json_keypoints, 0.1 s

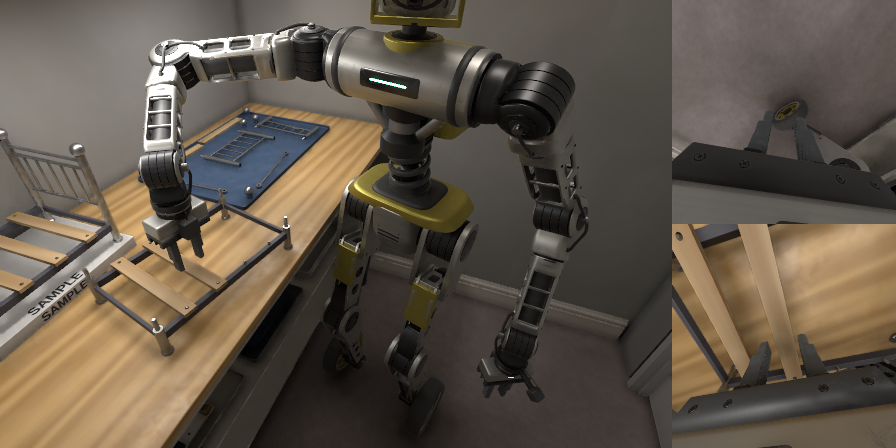R 424 -254 889, 1 0 -100, -100 -7 -1, 39. L 50 349 512, 0 0 -100, 71 -71 0, 30. Base. Camera 687 343 1430, -62 -49 -62, -62 78 0
{"right": {"points": [422.8, -254.3, 1008.8, 453.5, -251.8, 889.1, 395.0, -256.0, 888.4]}, "left": {"points": [49.9, 349.3, 632.4, 67.7, 331.5, 512.4, 32.2, 367.1, 512.4]}, "base": [0.0, 0.0, 0.000]}

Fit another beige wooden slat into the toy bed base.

{"right": {"points": [409.7, -260.7, 1055.8, 439.5, -263.4, 936.0, 381.1, -258.9, 935.6]}}
